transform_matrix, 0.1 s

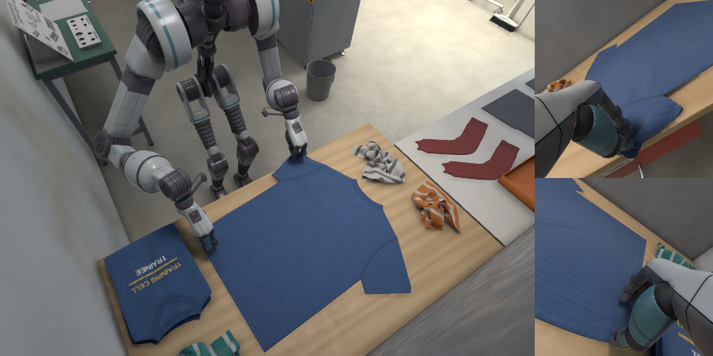R 593 -394 835, 0 0 -100, 100 -5 0, 52, tips 21 22 154, 30 94 155, 6 94 154. L 484 99 857, 1 0 -100, -100 6 -1, 0, tips 21 -47 154, 32 -63 155, 6 -60 154. Base. Camera 1143 -495 1971, -46 32 -83, 57 82 0
right matrix: 0.052 0.999 -0.002 0.593 0.999 -0.052 0.000 -0.394 0.000 -0.002 -1.000 0.835; gripper: 0.052; thumb: 0.021 0.022 0.154; index: 0.030 0.094 0.155; middle: 0.006 0.094 0.154
left matrix: -0.062 -0.998 0.007 0.484 -0.998 0.062 0.000 0.099 -0.001 -0.007 -1.000 0.857; gripper: 0.000; thumb: 0.021 -0.047 0.154; index: 0.032 -0.063 0.155; middle: 0.006 -0.060 0.154
base: 0.000 0.000 0.000

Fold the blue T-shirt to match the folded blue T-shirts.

right matrix: 0.052 0.999 -0.003 0.593 0.999 -0.052 0.000 -0.394 0.000 -0.003 -1.000 0.830; thumb: 0.021 0.021 0.153
left matrix: -0.062 -0.998 0.006 0.484 -0.998 0.062 0.000 0.099 -0.001 -0.006 -1.000 0.858; thumb: 0.025 -0.079 0.140; index: 0.028 -0.041 0.145; middle: 0.007 -0.051 0.149
